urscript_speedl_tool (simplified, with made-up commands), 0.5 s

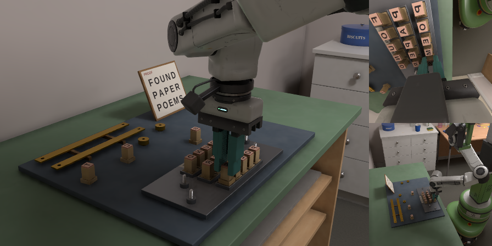R 75 320 627, -1 100 0, 81 0 -59, 16. Base. Camera 385, 0 36 93, 100 0 0

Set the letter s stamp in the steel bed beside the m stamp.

speedl(in_tool([0.001, 0.001, 0.014, 0.01, 0.00, 0.00]), a=5)
rq_move(179)
set_base([0.000, 0.000, 0.000])
